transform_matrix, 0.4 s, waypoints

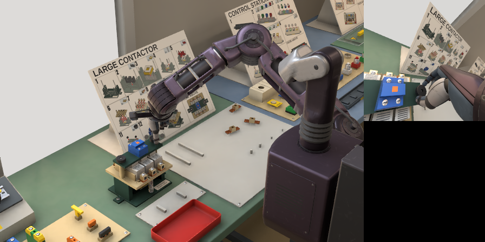R 538 -12 133, 0 0 -100, 80 -60 0, 14, tips 11 22 105, 12 61 105, 5 36 62, -8 33 55, -17 32 50. Base. Camera -394 896 979, 58 -63 -52, -74 -67 -1
matrix: 0.596 0.803 0.001 0.538 0.803 -0.596 0.002 -0.012 0.002 -0.001 -1.000 0.133; gripper: 0.014; thumb: 0.011 0.022 0.105; index: 0.012 0.061 0.105; middle: 0.005 0.036 0.062; ring: -0.008 0.033 0.055; little: -0.017 0.032 0.050
base: 0.000 0.000 0.000

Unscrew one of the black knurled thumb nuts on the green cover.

matrix: 0.010 1.000 -0.005 0.538 1.000 -0.010 0.002 -0.010 0.002 -0.005 -1.000 0.133; gripper: 0.000; thumb: 0.014 0.038 0.099; index: 0.015 0.044 0.101; middle: 0.005 0.036 0.059; ring: -0.008 0.033 0.052; little: -0.017 0.032 0.048
